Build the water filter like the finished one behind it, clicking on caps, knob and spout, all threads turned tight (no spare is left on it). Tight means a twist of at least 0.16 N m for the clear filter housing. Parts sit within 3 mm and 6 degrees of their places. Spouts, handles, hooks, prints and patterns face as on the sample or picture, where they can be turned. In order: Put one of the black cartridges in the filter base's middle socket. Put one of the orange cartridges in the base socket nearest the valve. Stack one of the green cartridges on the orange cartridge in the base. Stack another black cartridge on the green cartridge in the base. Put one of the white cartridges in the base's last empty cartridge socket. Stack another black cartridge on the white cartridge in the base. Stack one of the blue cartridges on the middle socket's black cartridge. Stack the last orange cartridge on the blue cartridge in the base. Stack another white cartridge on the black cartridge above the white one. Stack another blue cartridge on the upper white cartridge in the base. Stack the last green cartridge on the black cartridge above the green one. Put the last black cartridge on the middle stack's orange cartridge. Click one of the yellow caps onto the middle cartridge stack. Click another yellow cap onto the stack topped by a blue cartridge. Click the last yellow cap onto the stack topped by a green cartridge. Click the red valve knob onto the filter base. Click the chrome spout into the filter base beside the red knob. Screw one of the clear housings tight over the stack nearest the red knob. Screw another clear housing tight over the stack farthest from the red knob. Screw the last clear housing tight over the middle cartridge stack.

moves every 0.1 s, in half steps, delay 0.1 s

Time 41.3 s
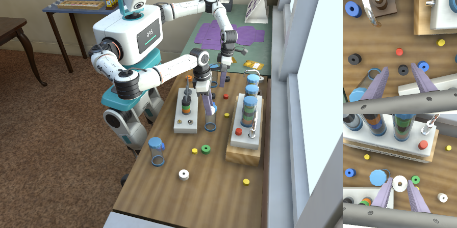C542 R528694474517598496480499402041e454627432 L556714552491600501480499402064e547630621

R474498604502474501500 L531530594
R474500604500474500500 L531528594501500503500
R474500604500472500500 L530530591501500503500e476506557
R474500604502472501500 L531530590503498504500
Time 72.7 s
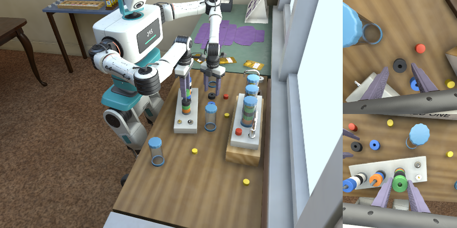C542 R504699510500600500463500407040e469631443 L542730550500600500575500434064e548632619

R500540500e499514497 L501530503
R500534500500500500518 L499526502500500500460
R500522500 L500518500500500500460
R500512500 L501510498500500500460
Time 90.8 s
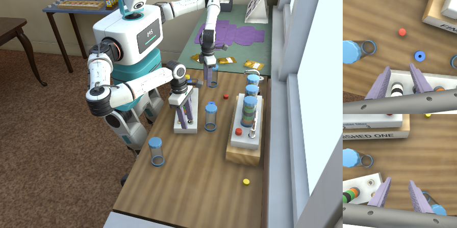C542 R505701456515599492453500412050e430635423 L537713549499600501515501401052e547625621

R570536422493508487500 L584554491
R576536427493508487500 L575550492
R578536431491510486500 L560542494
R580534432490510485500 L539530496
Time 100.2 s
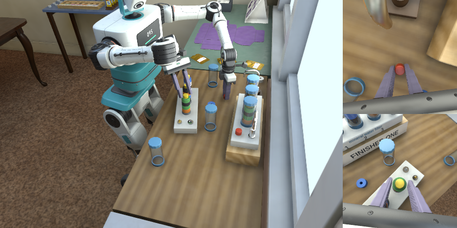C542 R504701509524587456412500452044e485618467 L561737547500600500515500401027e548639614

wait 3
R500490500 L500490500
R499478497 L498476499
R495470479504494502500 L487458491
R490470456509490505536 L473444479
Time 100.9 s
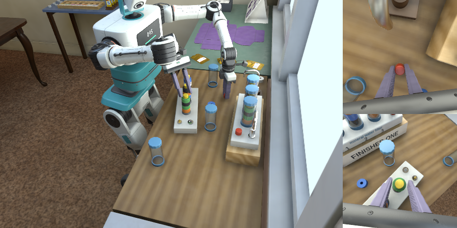C542 R504698509524587456412500452044e484616467 L561735547500600500515500401026e548638615

R483480430512486507500 L458436464e501460482
R478492411513484509500 L444436452
R474502404515484510500 L435438447
R475506403515482510500 L433440443
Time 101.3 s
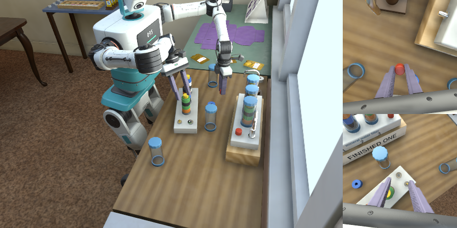C542 R501694495523591466418500443061e469615446 L553722540500600500515500401026e549630611

R475508403512482511500e365520418 L433440443
R473506403512482511500 L433442443
R470506404511484513500 L432442445
R463508405511484513500 L433442443
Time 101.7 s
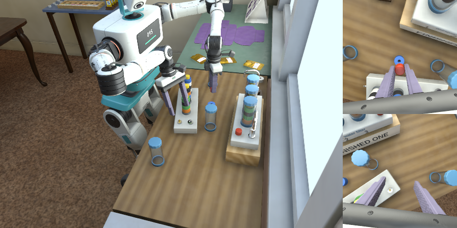C542 R495695474519596480426501432080e438620427 L538708528500600500515500401026e548623600

R453508411511482513500 L431446442
R444508415511480513500 L429450441
R434506421510480515500 L426458440
R426506431509482514500 L425466437e466476427
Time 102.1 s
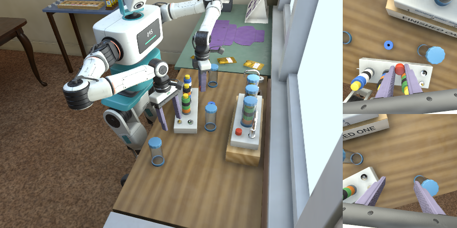C542 R485697454512599492436501423080e412627422 L522696515500600501515501401026e544618586

R431510442507484513500 L422478433
R442512453505486512500 L421492432
R461512467504490509500 L425518437
R477510483502494505500 L433542443
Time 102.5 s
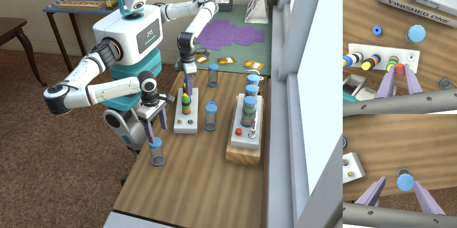C542 R470699441503600499446501416080e395632425 L505691500500600501515501401026e535614568

R490506493500498504500 L452570458
L472590476
L488590489
L496574498
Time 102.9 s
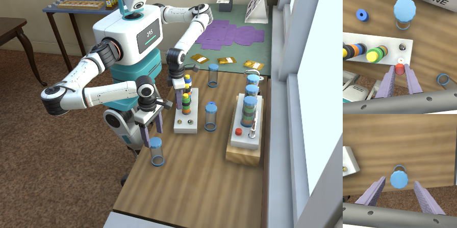C542 R467700438500600500448500415080e393633426 L494705491500600501515501401026e528622556

L500552500
L502532501
L502514501
hold
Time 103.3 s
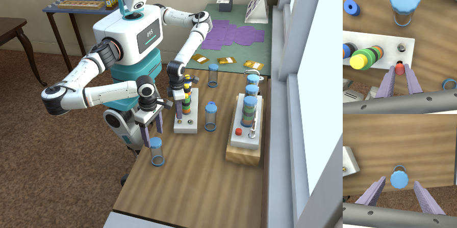C542 R467700438500600500448500415080e393633426 L494718491500600500515500401026e528629554

hold
L498508499
L498518499
L498526499
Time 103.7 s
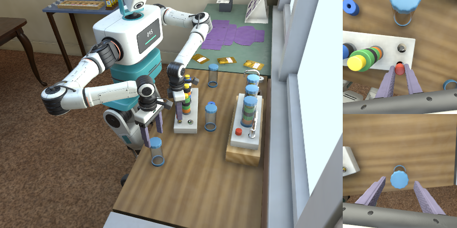C542 R467700438500600500448500415080e393633426 L494719491500600500515500401026e528630554

L500530500
L500526500
L500520500
L500514500
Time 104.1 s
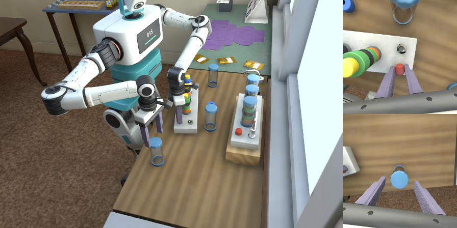C542 R467700438500600500448500415080e393633426 L494725491500600500515500401026e527633553

R500502500 L500518500
L500524500
L500528500
L500528500
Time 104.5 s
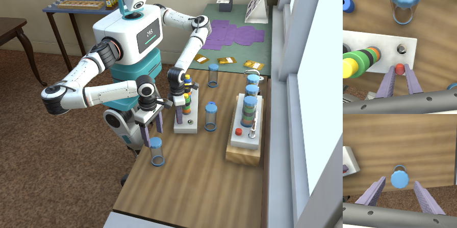C542 R467700439500600500448500415080e393633426 L494725491500600500515500401026e527633553

hold
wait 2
L500512500
L500498500
L498496499
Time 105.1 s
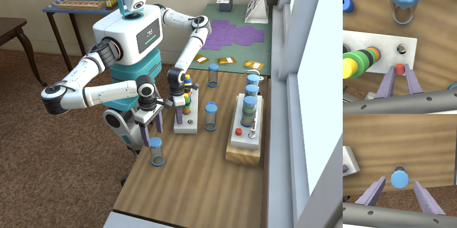C542 R467701439500600500448500415080e393633426 L494726491500600500515500401026e527634553

hold
hold
hold
L498496499499500502520
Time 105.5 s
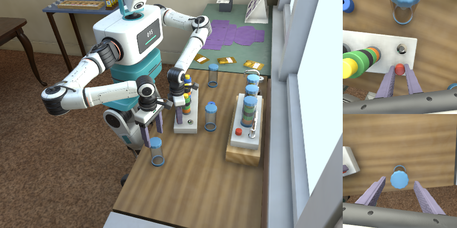C542 R467700438500600500448500415080e393633426 L494726491500600500515500401026e527633553

hold
hold
hold
hold
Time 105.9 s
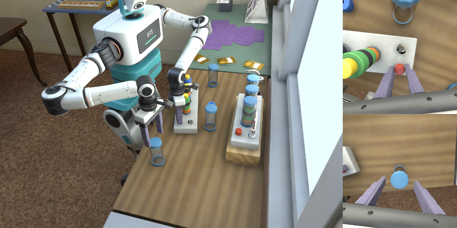C542 R467700438500600500448500415080e393633426 L494725490499600500515500401041e527633553

hold
hold
hold
L501490503
L502474501
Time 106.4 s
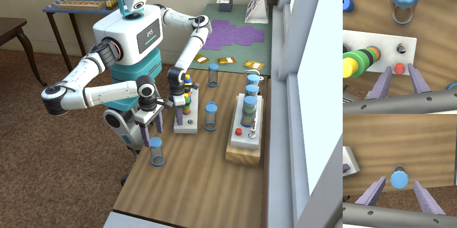C542 R467701438500600500448500415080e393633426 L494725491499600500515500401046e527633553

L504450500500502500500
L511432501501504498494e505454512
L528418506501506498500
L549414510500506500500
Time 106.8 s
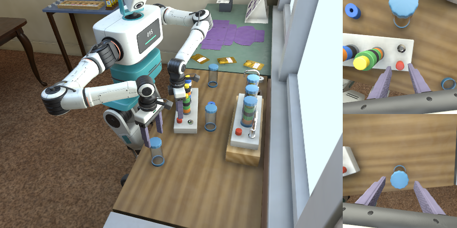C542 R467701438500600500448500415080e393633426 L496712491500600500513500401044e528627555

L569424515500506500500
L586440517502506501500
L594454519502506501500
L600464522500506500500
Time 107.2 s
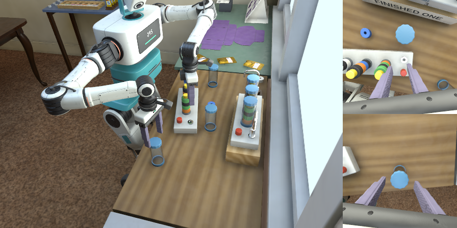C542 R467701438500600500448500415080e393633426 L512697494499600500508500400040e534619564

L600468525500506500500
L600472529501506498500
L600478538501506498500
L598484546501506498500
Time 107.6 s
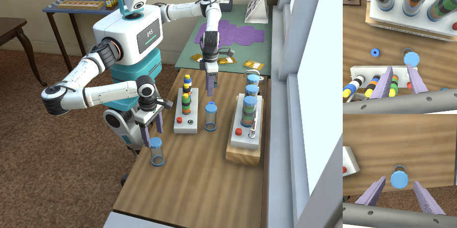C542 R467701438500600500448500415080e393633426 L534690500499600500503500400040e539618574

L594490553500506500500
L591494558500506500500
L589498562501506498500
L587500565501506498500e513500548
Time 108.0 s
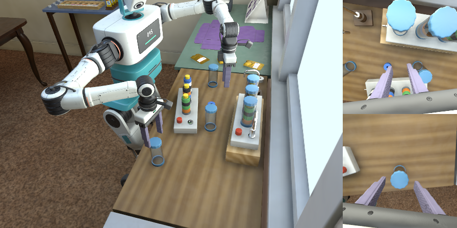C542 R467701438500600500448500415080e393633426 L555688513499600500499500400040e544619586

L587500565501506498500
L586500564500508500500
L587502565500508500500
L587500565501506498500
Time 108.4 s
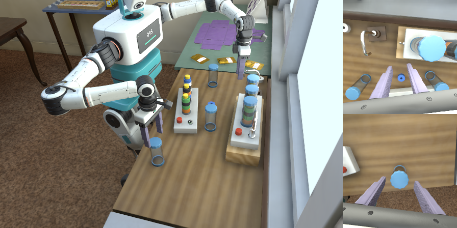C542 R467701438500600500448500415080e393633426 L574688527499600500493500400040e547620596

L586500564501506498500
L585502562501506498500
L577504555501506498500
L565506549
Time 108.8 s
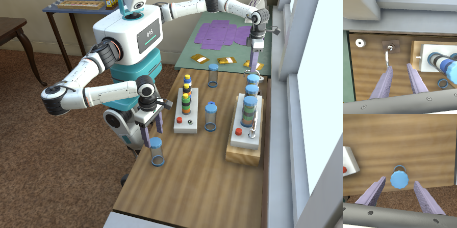C542 R467701438500600500448500415080e393633426 L593688541500600500488500401040e548622601

L545508534501502498500
L526508519501502498500
L511506506
L502502501
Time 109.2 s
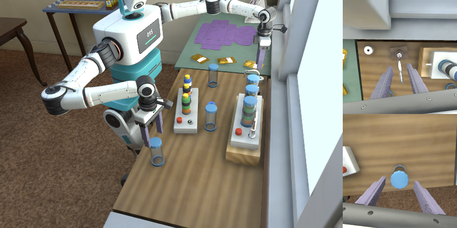C542 R467701438500600500448500415080e393633426 L601690548500600500487500401040e548624601

L500500500
L500500500500500500500
hold
hold
L501506498
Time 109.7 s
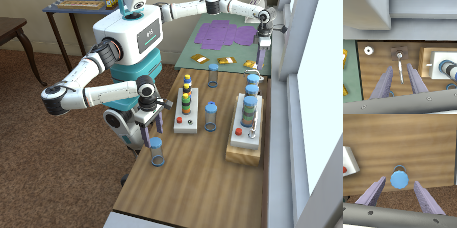C542 R467701438500600500448500415080e393633426 L601690548500600500486500401040e548624601

L503516499
L503530499500502500500
L502542501
L500554500
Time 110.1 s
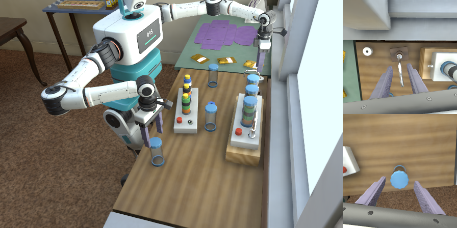C542 R467701438500600500448500415080e393633426 L602695547500600500486500401040e548626600

L500558500
L500550500
L500538500500500500460
L500522500
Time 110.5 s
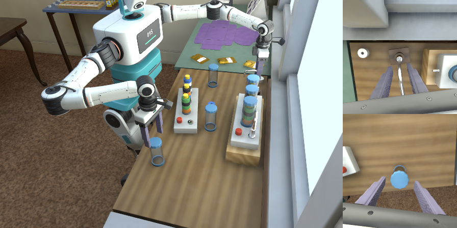C542 R467701438500600500448500415080e393633426 L601706548500600500486500401040e549632600

L500510500
L500504500
hold
hold
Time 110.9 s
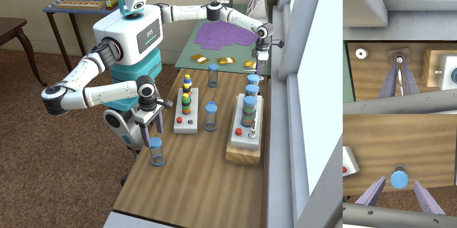C542 R467701438500600500448500415080e393633426 L601708548500600500486500401010e549633600

hold
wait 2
L500488500
L500472500
L496450498500496500500
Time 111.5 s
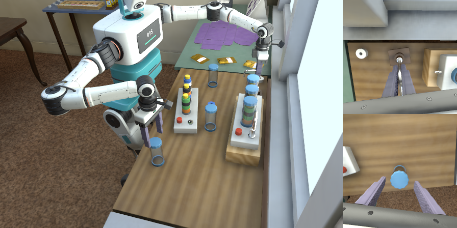C542 R467701438500600500448500415080e393633426 L602708548500600500486500401009e549633600

L486436497500490500500e498462512
L456448490500478500500e499462527
L426468481499468502500e498470538
L412484478499462502500
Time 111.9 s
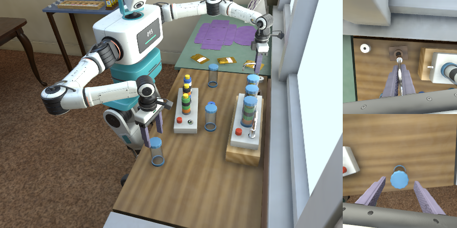C542 R467701438500600500448500415080e393633426 L597696546500600500494500400009e548626604

L409492476501462503500
L410498474500462504500
L410500472498462504500
L412500466499462502500
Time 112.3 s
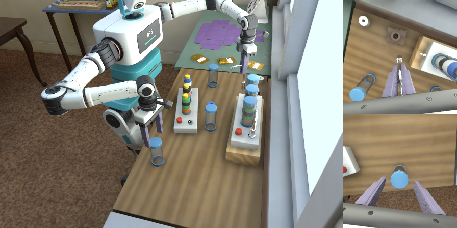C542 R467701438500600500448500415080e393633426 L578694541500600500523500403009e548622610

L414498461499462502500
L418500454501462503500
L420500450499462502500e497484460
L423500445499462502500
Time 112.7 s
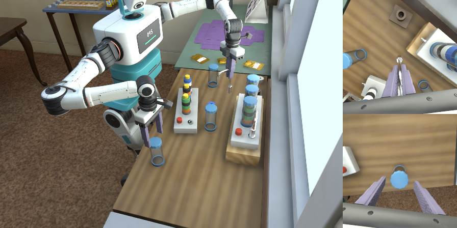C542 R467701438500600500448500415080e393633426 L559694533499600500549500413009e547620607

L428498440499462502500
L429498437499462502500
L431498438497462501500
L431500438497462501500
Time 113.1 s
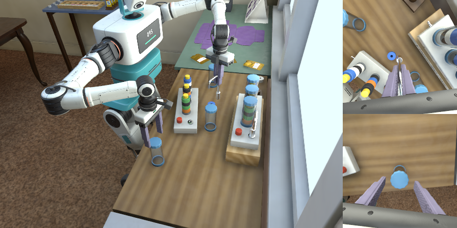C542 R467701438500600500448500415080e393633426 L543694520499600499572500431009e546617595

L431500438499462502500
L430500435499460502500e474488434
L430498435497462501500e470486434
L431498438497462501500
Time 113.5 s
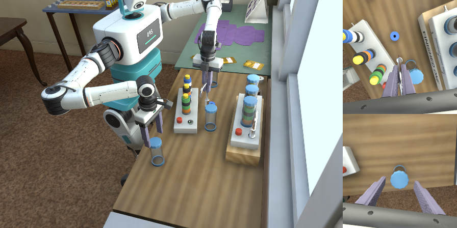C542 R467701438500600500448500415080e393633426 L527694506498600498589501455009e541615580

L433500439497462501500
L439504444498466499500
L448506454498472499500
L464508469499480502500
